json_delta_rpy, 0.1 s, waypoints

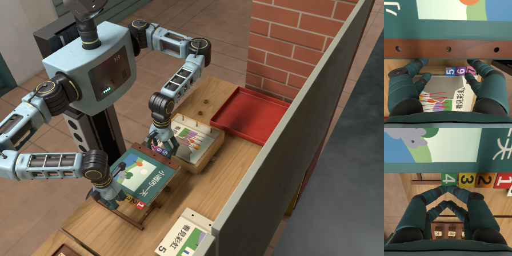R 375 -336 99, -2 7 -100, 100 -1 -2, 0, tips 18 -6 131, 19 5 131, -19 4 131, -19 -7 131. L 377 -73 98, -4 -13 -99, -100 1 4, 69, tips 18 42 131, 19 -43 131, -19 -43 131, -19 43 131. Base. Camera 955 -671 1048, -41 57 -71, 84 54 -5

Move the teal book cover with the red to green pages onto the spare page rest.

{"right": {"position": {"x": -4.1, "y": -34.2, "z": -9.9}, "rotation": {"roll": -0.5, "pitch": -1.2, "yaw": 0.7}, "thumb": {"thumb_x": 1.0, "thumb_y": 10.4, "thumb_z": -4.5}, "index": {"index_x": 0.0, "index_y": -16.1, "index_z": -8.7}, "middle": {"middle_x": 0.0, "middle_y": -15.7, "middle_z": -8.2}, "ring": {"ring_x": 0.0, "ring_y": 15.9, "ring_z": -8.0}}, "left": {"position": {"x": -5.4, "y": -46.2, "z": -8.6}, "rotation": {"roll": 0.7, "pitch": -0.3, "yaw": 0.0}, "grip": 0.63, "thumb": {"thumb_x": 2.8, "thumb_y": 0.0, "thumb_z": 0.0}, "index": {"index_x": 0.0, "index_y": -0.2, "index_z": 0.2}, "middle": {"middle_x": 0.0, "middle_y": 0.3, "middle_z": 0.0}, "ring": {"ring_x": 0.0, "ring_y": -0.2, "ring_z": 0.0}}, "base": {"forward": 0.0, "left": 0.2, "turn_left": 0.0}}
